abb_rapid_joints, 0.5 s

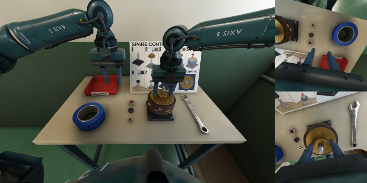R joints 125 21 -113 98 -58 78 60, 426 -54 122, 0 0 -100, 14 -99 0, 56. L joints 110 40 -86 104 -70 103 -106, 417 157 172, -1 0 -100, -14 99 1, 40. Torso joints 245. Base. Head 8 40. Camera 113 12 382, 76 11 -64, 14 -99 0
T_ROB_R: MoveAbsJ [124.9,20.6,-113.0,98.4,-58.5,77.7,59.7], vmax, fine, tool0;
T_ROB_R: g_MoveTo 56.1;
T_ROB_L: MoveAbsJ [110.3,40.3,-86.0,103.7,-70.2,103.1,-106.0], vmax, fine, tool0;
T_ROB_L: g_MoveTo 40.1;
Set_torso [244.9];
Set_base [0.0,0.0,0.0];
Set_head [8.1,40.0];

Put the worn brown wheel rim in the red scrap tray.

T_ROB_R: MoveAbsJ [124.5,20.7,-113.2,98.9,-59.1,77.0,60.0], vmax, fine, tool0;
T_ROB_R: g_MoveTo 16.1;
